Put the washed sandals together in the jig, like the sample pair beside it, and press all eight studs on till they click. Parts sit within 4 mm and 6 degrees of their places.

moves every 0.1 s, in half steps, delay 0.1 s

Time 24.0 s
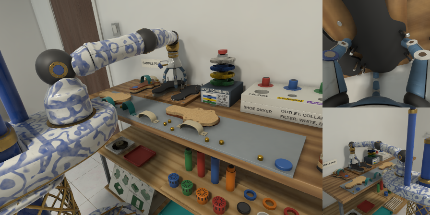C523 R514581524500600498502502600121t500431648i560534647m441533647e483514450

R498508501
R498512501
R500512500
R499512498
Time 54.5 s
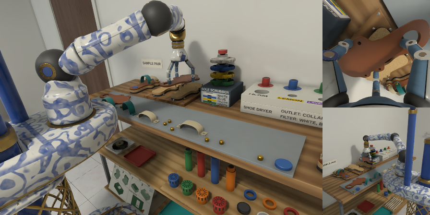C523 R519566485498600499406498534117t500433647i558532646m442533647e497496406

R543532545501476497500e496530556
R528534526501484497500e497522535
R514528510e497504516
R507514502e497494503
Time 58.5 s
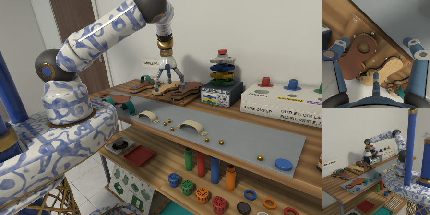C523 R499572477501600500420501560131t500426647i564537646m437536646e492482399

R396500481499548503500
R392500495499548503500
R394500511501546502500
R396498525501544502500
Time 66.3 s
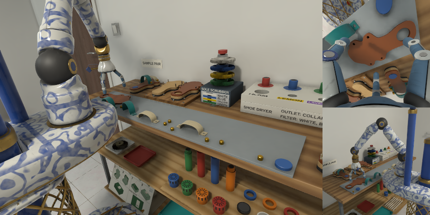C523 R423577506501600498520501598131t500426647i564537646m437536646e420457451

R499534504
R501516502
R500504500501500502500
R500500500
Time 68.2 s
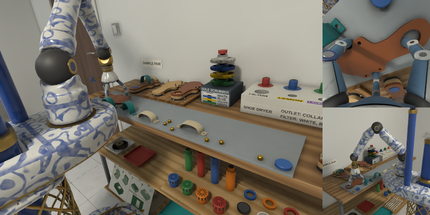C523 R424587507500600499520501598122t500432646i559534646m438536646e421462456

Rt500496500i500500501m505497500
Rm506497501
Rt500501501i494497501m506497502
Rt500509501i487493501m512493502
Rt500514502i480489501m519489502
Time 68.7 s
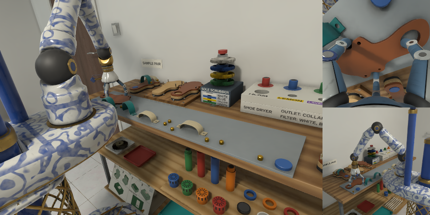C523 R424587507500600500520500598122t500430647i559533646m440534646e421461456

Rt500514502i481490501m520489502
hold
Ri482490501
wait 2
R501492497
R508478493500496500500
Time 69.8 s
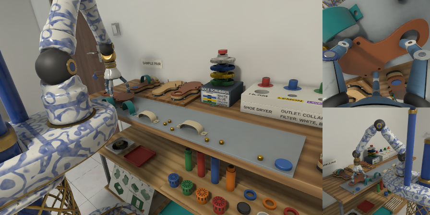C523 R434581499500600500504500600117t500432647i557532646m442533647e427455448

R585486439500460500500
R587488440500460500500
R592486447499456498500
R595486457499452498500
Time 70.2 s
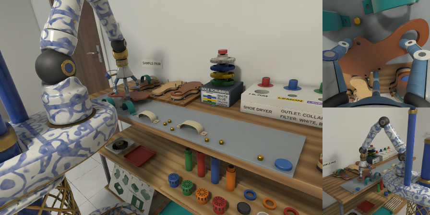C523 R453578487499600501472499596117t500432647i557532646m442533647e439451438

R598486473499448498500
R602484488499444498500
R599484512498444501500
R591484537498444501500
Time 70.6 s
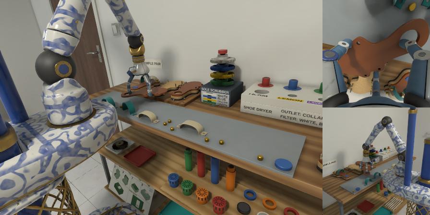C523 R475575484499600500435499576117t500432647i557532646m442533647e451454433

R580486561499448498500
R568488576501452497500
R561488585502454499500
R556490584502458499500
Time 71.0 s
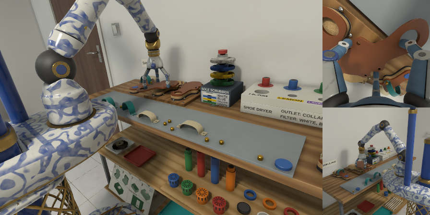C523 R491572500498600499411499546117t500432647i557532646m442533647e462464439

R552496577501462497500i481491501m518491501
R542502568501466497500
R530510549502476499500
R517514530502486499500
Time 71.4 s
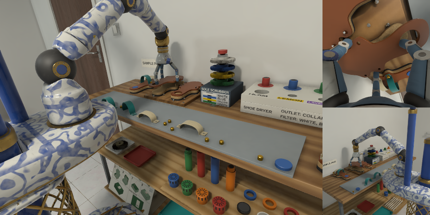C523 R501572514498600499403498523117t500432647i557532646m442533647e468478448

R507508514
hold
hold
hold
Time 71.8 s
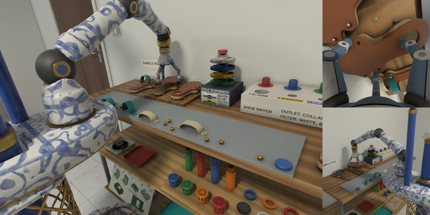C523 R502573516499600499402499520117t500432647i557532646m442533647e469480449

R498502501501500497500
R498504501
R497508499
R497512499502500499500
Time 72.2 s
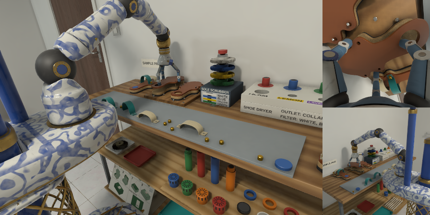C523 R502574516500600500402500520117t500432647i557532646m442533647e469480449

R500516500
R500518500
R500518500
R500514500
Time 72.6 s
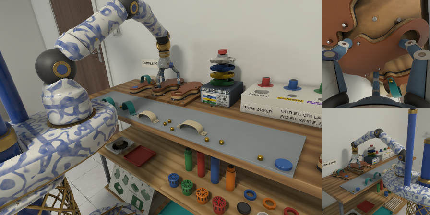C523 R502578516500600500402500520117t500432647i557532646m442533647e469481450

R500508500
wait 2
Rt500509501i485493501m514493501
Rt500503501i495498501m505498501
Rt500499500i501500500m499500500
Rt500499500i501501500m499501500
Rt500498500i501501500m499501500
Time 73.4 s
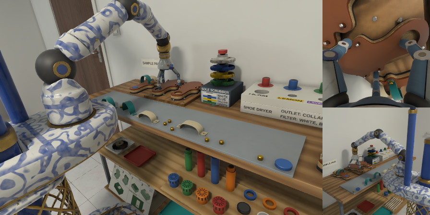C523 R502580516500600500402500520120t500431647i558533646m441534647e469482450

Rt500498500i502501500m498501500
Rt500496500i506503500m496502500
Ri505503500m497502500
Rt500499499i503502500
hold
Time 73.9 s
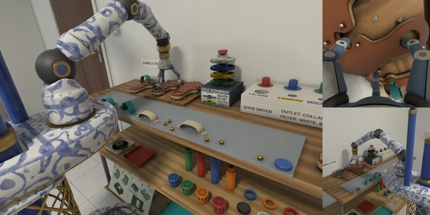C523 R502579516500600500402500520130t500427647i564536647m437536647e469481450

hold
hold
R499486498500502500500t500507500i495498500m505498500
R498472494500506500500t500513500i490495500m510495500
R497468480500520500500t500512500i489494500m510494500
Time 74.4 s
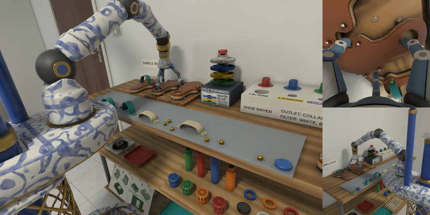C523 R501577515500600500403500522119t500434646i559534647m441534647e469480449

R497472467499536503500i489494500m510494500
R498482456499546503500t500504500i489494500m510494500
R496490451499552503500t500503500i489494500m510494500
R496496446499554503500t500505500i489494500m510494500
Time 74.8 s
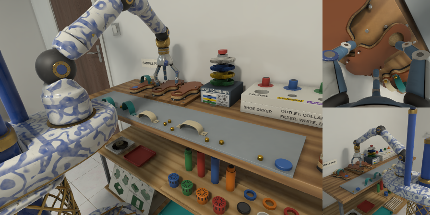C523 R501572506499600500415499553093t500442646i546526647m454527647e466471444

R496498446499554503500t500508500i490494500m510494500
R496500446499556503500t500509500i490494500m510494500
R498500444499556503500t500509500i496497500m509495500
R499500443499554503500t500510500i496497500m505498500
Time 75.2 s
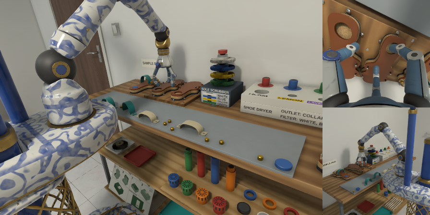C523 R500572494498600501445498584070t500452646i535520647m465520647e463464438

R501500441499554503500t500512500i497498500m503498500
R501498441499554503500t500502500i495497499m504498499
R500498439499554504500t500504499i491495498m509495498
R503500435501554504500t500503500i499500500m500499500
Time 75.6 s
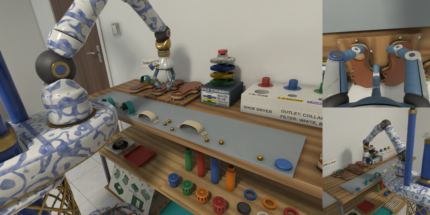C523 R500572481497600502484498599056t500459646i530517646m471517646e460458433

R507500434501554502500i498499500m502499500
R506498432499554503500i504502501m496502501
R506500430499554503500
R509500427501556502500
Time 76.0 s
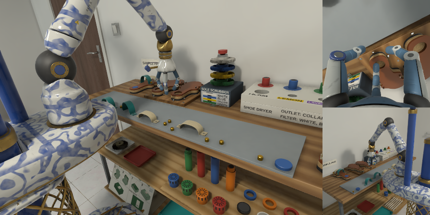C523 R501572466496600504527498596055t500463646i531517646m470517646e458454426

R510500425501556502500
R513500421501554502500
R515500421501554502500
R516498416501554502500
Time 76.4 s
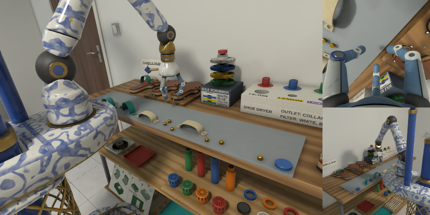C523 R504572449497600506564497576056t500463646i532518646m469518647e456451420

R519500413500554500500
R520500411500554500500
R521500408502554499500
R523500407502554499500
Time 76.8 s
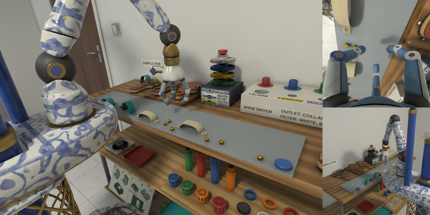C523 R508572429500600508590496543056t500463646i532518646m469518647e456449413

R524500409500554500500
R523502412500554500500e510502486
R521504414500552500500
R520510421500546500500
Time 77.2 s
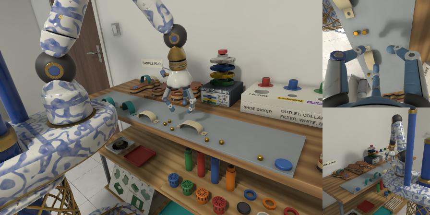C523 R514573410504600508600496503056t500463646i532518646m469518647e458449409

R517516433500540500500
R512518456499528498500
R507520477499514498500
R501514491
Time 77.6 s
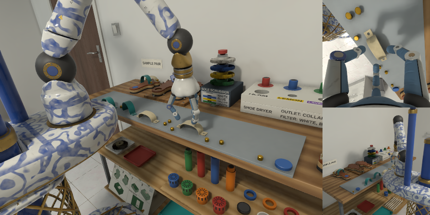C523 R516577399506600508598496481056t500463646i532518646m469518647e463451406

R501504497500502500500
hold
hold
R502510499
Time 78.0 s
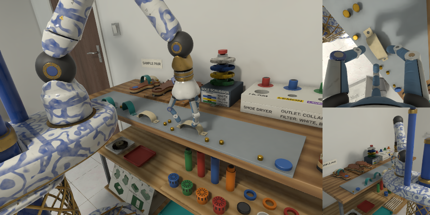C523 R516577399506600508598496480056t500463646i532518646m469518647e463452406

R502520499
R502522499
R500516500
R500510500
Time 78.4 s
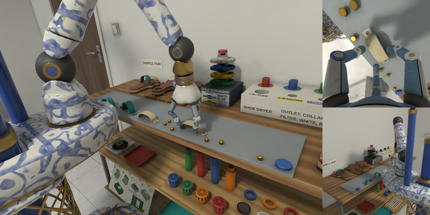C523 R517582399506600508598496480056t500463646i532518646m469518647e466454405

hold
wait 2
Rt500505500i495498500m505497500
Rt500511500i490495500m510495500
Rt500512500i490494500m510494500
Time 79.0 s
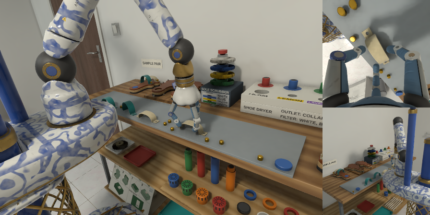C523 R517582399506600508598496480051t500466646i529517646m471517647e467454405

Rt500503499i496498499m504498499
Rt500504498i493496497m507496497
hold
Rt500505499i493496498m507497498
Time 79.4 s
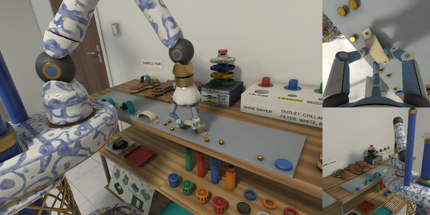C523 R517582399506600508598496480037t500473646i524514646m478512646e467454405

hold
Ri493496498
hold
Ri492496497
R499492503
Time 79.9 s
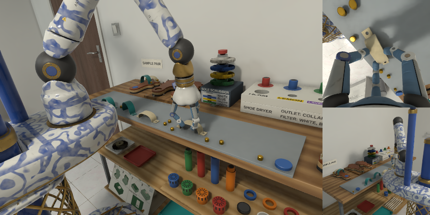C523 R517582399506600508598496480035t500475646i524514646m479511646e467454405

R496480506
R486474520
R473474543
R461476564
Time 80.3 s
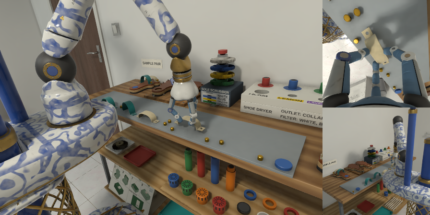C523 R514577404506600508598496480035t500475646i524514646m479511646e461451408

R453480578
R451484586m506499498
R453486590
R462486593
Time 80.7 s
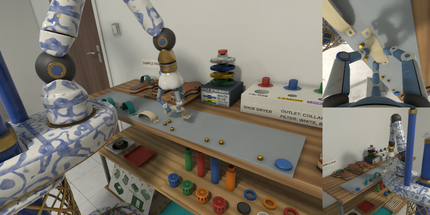C523 R504574420506600507598495480035t500475646i524514646m479511646e453447413

R474486598
R493486602m506500498
R505488602503498501500
R517490600i493497498
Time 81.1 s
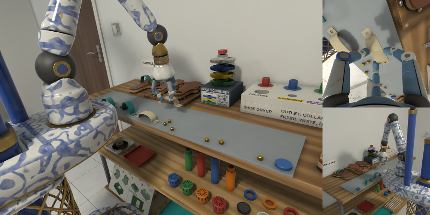C523 R500571444506600507598496481035t500475646i524514646m479512646e446447423

R529490596i493496498m505498498
R541490594
R548490591
R553492587
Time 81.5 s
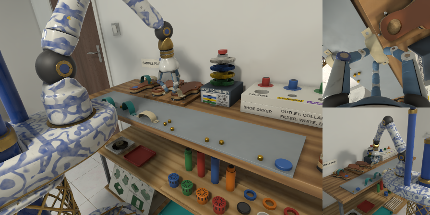C523 R509568465505600507598496481035t500475646i524513646m479511645e450453434

R556492584
R558492584
R560492583
R560494581
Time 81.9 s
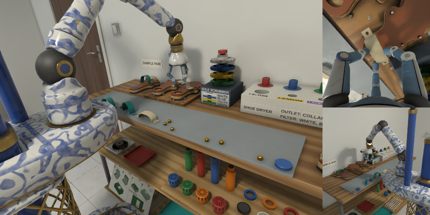C523 R521567484505600507598497481035t500475646i524513646m479511645e457464444

R559494579
R555498574
R551502567
R541508552
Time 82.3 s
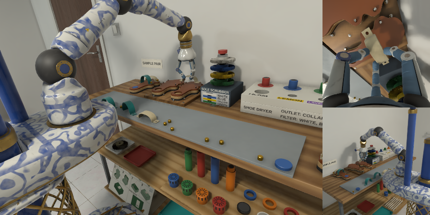C523 R533566501505600507598497481035t500475646i524513646m479511645e466480452

R526514531
R513512514m505499499
R506504506
R503500501
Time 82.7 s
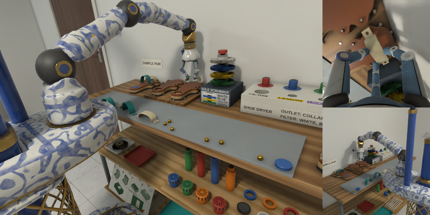C523 R537568505505600507598496481035t500475646i524513646m479511646e470488454

hold
Rm506499498
R499502498
R499506498
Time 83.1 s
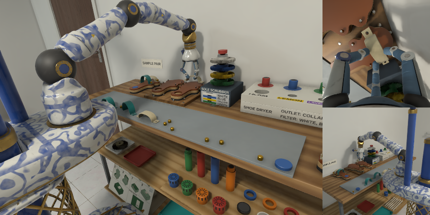C523 R537569505506600508598496481035t500475646i524513646m479511646e470487454

R501510497500498500500
R502514499
R500514500
R500514500
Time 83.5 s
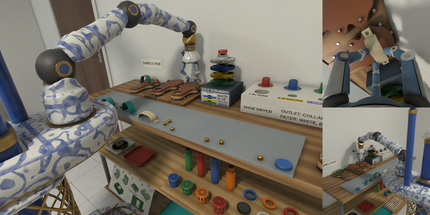C523 R537572505505600508598496482035t500475646i524513646m479511646e470489454

R500510500
R500504500
hold
hold
Rt500502499i496498499m503500499
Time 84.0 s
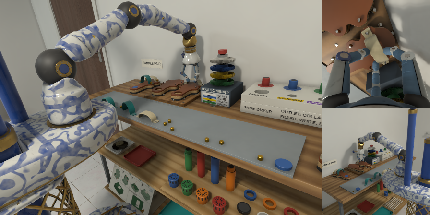C523 R537573505505600508598496482036t500474646i525514647m478511646e470489454

Rt500501500i499500500m501500500
Rt500499500i501500500m499500500
Rt500498500i501501500m498501500
Rt500497500i502501500
Rt500497500i502501500m498502500
Rt500492500i506504499m492505500
Ri505503500m492505501
Rt500494501
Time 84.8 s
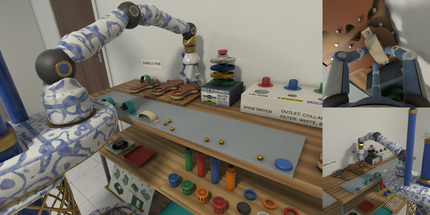C523 R537573505505600508598496482048t500468646i529517646m473515646e470489454

Rm497503500
hold
hold
R497486497500498500500
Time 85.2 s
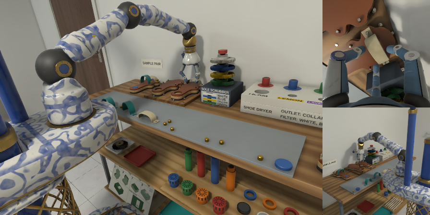C523 R537573505505600508598496482057t500463647i532518647m469518646e470489454

R494476494500492500500
R485476482500478500500
R478482472500464500500
R470486462500454500500
